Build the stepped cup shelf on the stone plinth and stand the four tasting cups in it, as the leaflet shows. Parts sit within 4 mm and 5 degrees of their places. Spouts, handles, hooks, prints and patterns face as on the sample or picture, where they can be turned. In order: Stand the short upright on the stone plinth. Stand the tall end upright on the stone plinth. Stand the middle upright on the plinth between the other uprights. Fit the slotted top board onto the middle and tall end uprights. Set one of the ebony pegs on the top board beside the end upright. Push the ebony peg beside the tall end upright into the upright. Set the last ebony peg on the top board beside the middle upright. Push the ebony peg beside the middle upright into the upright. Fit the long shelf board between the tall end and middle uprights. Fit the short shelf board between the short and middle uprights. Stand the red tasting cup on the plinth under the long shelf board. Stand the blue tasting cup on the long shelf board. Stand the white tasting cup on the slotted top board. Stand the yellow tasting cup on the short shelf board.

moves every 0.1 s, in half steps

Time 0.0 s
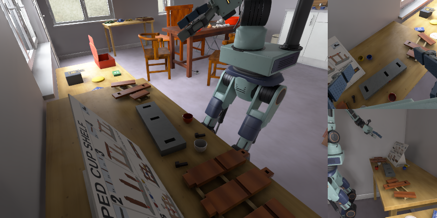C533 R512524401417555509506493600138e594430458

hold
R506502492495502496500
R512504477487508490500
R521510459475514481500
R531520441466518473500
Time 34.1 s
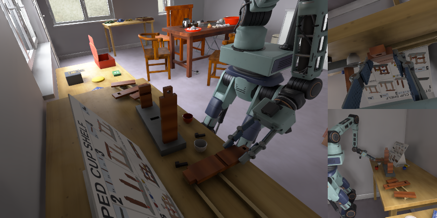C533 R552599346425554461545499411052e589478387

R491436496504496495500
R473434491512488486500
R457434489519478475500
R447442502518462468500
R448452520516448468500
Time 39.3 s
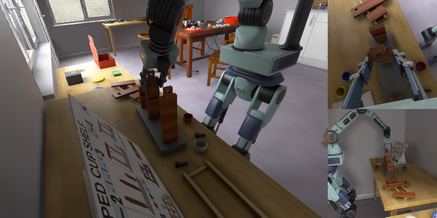C533 R487566397479584549592500539052e548460420

R499504502
R499500502
hold
hold
hold
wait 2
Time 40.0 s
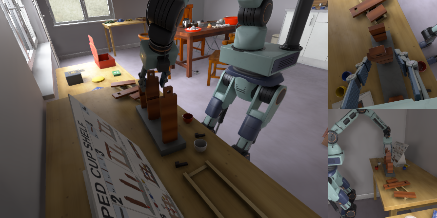C533 R487566397479585549592500539062e548460421

R498484504
R497466507498500499500
R495454511496500498500
R495454513496500498500
R494464508496500498500
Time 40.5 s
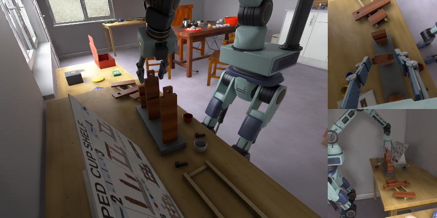C533 R486557399480586547592500539062e551455425

R497476507
R498490504
R500498500500500500500
hold
R500500500
R500500500500500500470
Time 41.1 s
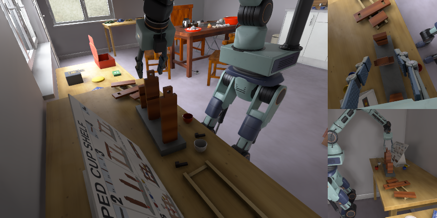C533 R486554400480587546592500539062e551453427

hold
hold
hold
hold
hold
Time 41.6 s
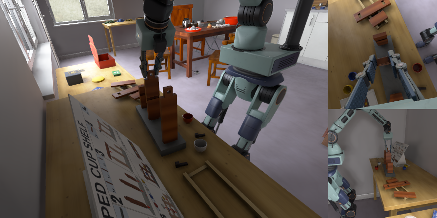C533 R486554400480587546592500539032e551453427

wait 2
R500506500
R500512500
R499516502
R498516504
R499522502
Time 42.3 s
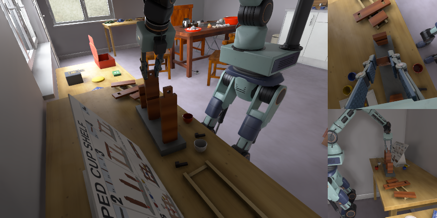C533 R486556400480587546592500539032e551454426

R500526500
R500524500
hold
hold
R500516500498500499505
R500510500
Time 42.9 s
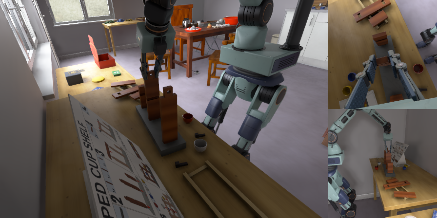C533 R486556400480586546592500539033e551454426

R500502500
R500496500
hold
hold
hold
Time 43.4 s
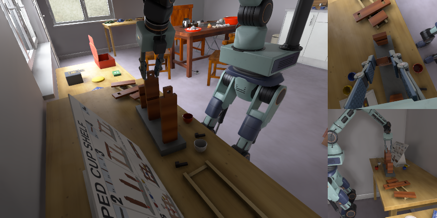C533 R486556400480587546592500539037e551453427

R500478500500500500530
R499456502
R492444514494506504500
R481444529488514508500
R466448555479526513500
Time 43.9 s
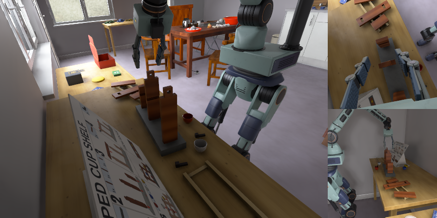C533 R484544403480588543594505534067e554448432

R454460574470536516500
R447476586464542518500
R445490592463546517500
R445508590463546515500
R445524590464546513500
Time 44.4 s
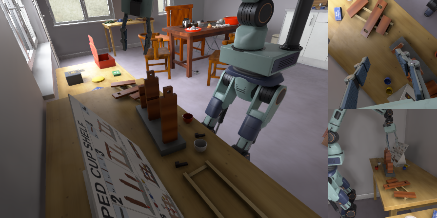C533 R470539426478595521597524491067e558440449

R447540586466544510500
R448550582465542507500
R452564580465540505500
R453572578468540504500
R457582573471538501500
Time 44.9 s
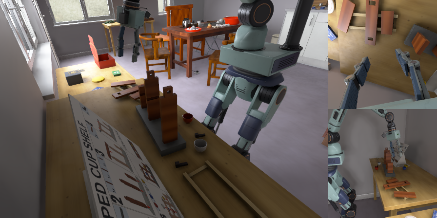C533 R456554449476597499582519446067e549444461

R459588567472536499500
R461592562472532499500
R464592556475530498500
R472584542481522499500
R478572528487514499500
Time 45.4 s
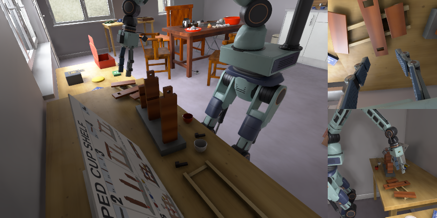C533 R446579466475595483562502422067e533457477

R487552510494508500500
R494536500
R500516496
hold
hold
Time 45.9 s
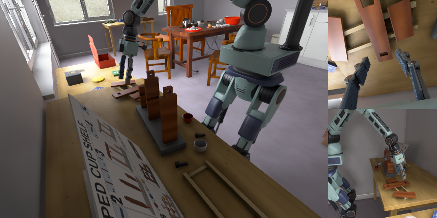C533 R445587467475595481559500420067e529463479

hold
R497518497
R493538495
R492552494
R490554494500502500500
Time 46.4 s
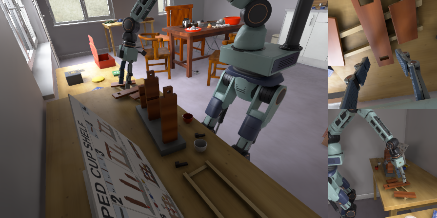C533 R443595466475595481559500420067e525467479

R494548493
R493538495
R495526496
R497520497
R498512499
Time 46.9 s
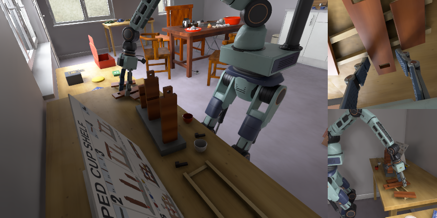C533 R442604465475595481559499419067e521474479

hold
hold
hold
R500500500500500500460
R500500500500500500460
R500500500500500500460
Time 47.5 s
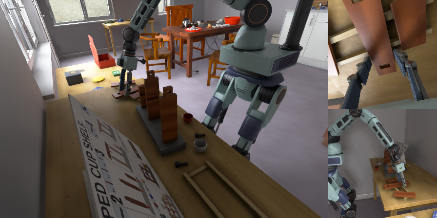C533 R442604465475595481559500419053e521474479

R500500500500500500460
R500500500500500500490
R500500500500500500490
R500500500500500500490
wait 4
R500480500
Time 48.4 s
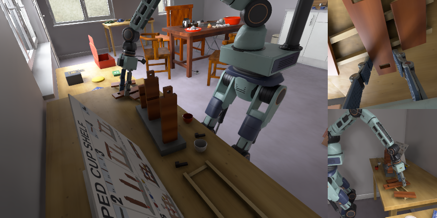C533 R442604465475595481559499419052e521474479

R501458498
R502438494500498500500
R508430486501494498500
R514422467503486499500
R522412446503478497500
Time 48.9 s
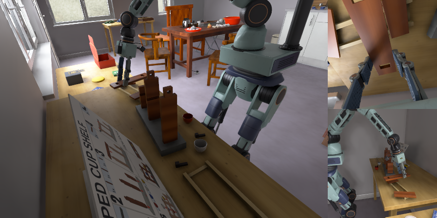C533 R444585460476595480565500424052e527464477

R533408431503472497500
R535408426503470497500
R539410423503468497500
R540412419503466497500
R543416416503466497500
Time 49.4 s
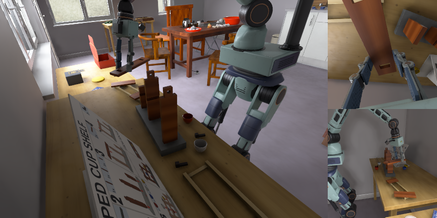C533 R454560439484596478584502446052e540450469

R545422413502464496500
R547426409502462496500
R549432408501462498500
R551438404499460497500
R551448402499460497500
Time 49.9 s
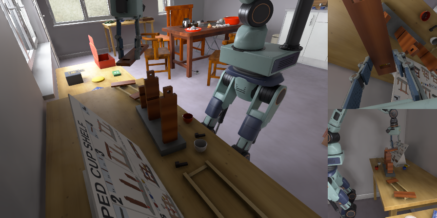C533 R467541413495597476598500480052e548444462

R553458399497458497500
R556468396496456498500
R557478394496456498500
R557488394494458498500
R556502398494460500500
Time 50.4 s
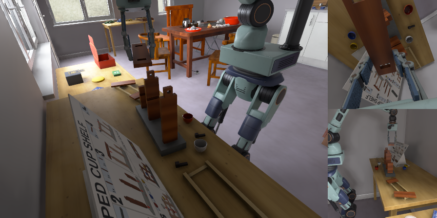C533 R483535384507596473598499521052e547446454

R554514408494462500500
R543528429494470500500
R527540455496482500500
R513540479496492498500
R502532494498498499500
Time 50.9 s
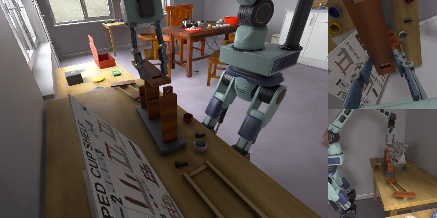C533 R491544370513595471592500540052e543450448

R499518502
R499504502
hold
hold
R513504505
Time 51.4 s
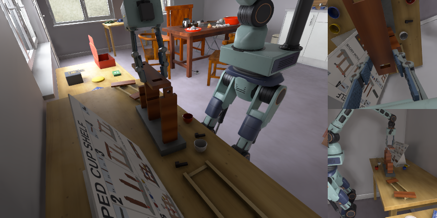C533 R491545370513595471592500539052e542451448

R526506511
R531508513
R527508513
R518510510
R507510503
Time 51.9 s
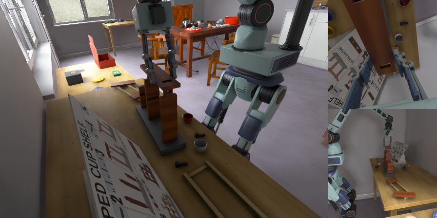C533 R498548373512595471592500539052e546447451

R502510501
R502508501
R502508501
R500508500
hold
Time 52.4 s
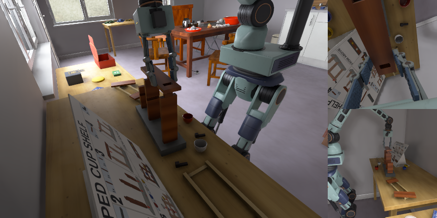C533 R498550373512595471592500539052e546448450

R500504500
hold
hold
R500510500
R500518500
R500526500
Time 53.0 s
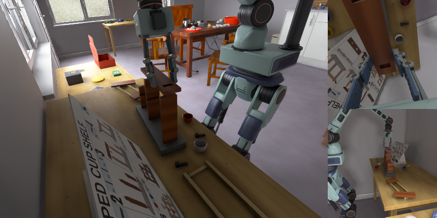C533 R498551373512595470592501539052e545448451

R500530500
R500530500
R501524498
R500518500
R499516502
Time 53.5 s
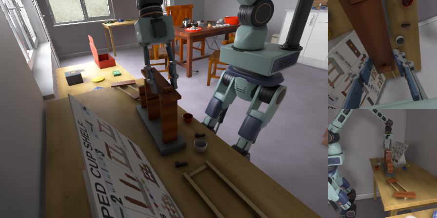C533 R498556373513594470592500540052e543449450

R499516502
hold
hold
R500508500506500502510
R500504500
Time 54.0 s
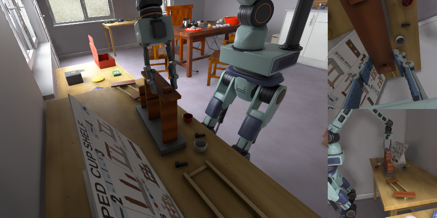C533 R498556373513595470592500540055e543450450

R500502500504500502500
hold
hold
hold
hold
hold
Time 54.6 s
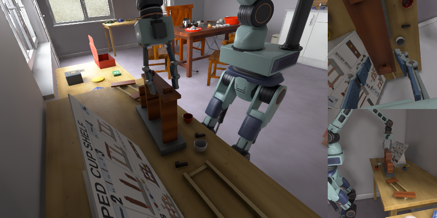C533 R498556373512595471592500540062e543450450

R495492513498500499500
R490484524494500498500
R485480535
R485480535
R487484527
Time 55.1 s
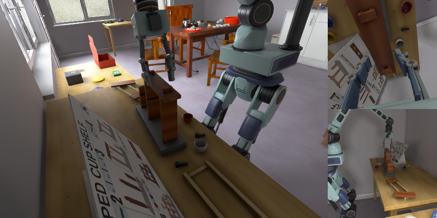C533 R495552380513594469592500540062e544448455

R490490518
R496496509
hold
hold
hold
R500502500500500500470
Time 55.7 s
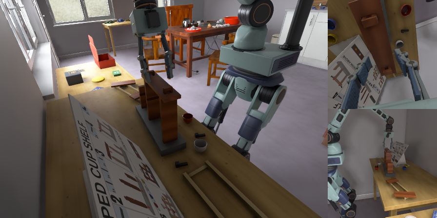C533 R494551382513594469592500540062e545447456

hold
R500500500
hold
hold
hold
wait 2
